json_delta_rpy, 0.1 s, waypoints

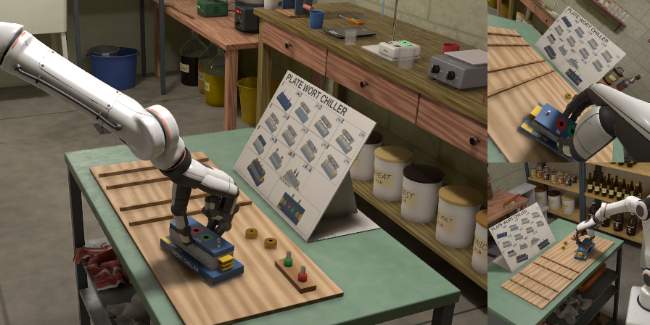R 526 -362 79, -1 2 -100, 99 -12 -1, 45, tips 21 33 176, 33 99 178, 8 99 178, -14 61 79, -31 60 72. Base. Camera -363 -1322 806, 66 63 -40, 70 -72 3

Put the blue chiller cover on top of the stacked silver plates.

{"arm": {"position": {"x": -0.2, "y": 0.1, "z": -1.1}, "grip": 0.22, "thumb": {"thumb_x": 0.7, "thumb_y": 0.3, "thumb_z": -0.1}, "index": {"index_x": 0.0, "index_y": -0.9, "index_z": 0.0}, "middle": {"middle_x": 0.0, "middle_y": -0.8, "middle_z": 0.0}, "ring": {"ring_x": -0.2, "ring_y": 0.4, "ring_z": -0.4}, "little": {"little_x": 0.7, "little_y": -0.5, "little_z": 0.4}}, "base": {"forward": -0.2, "left": -0.4, "turn_left": 0.0}}
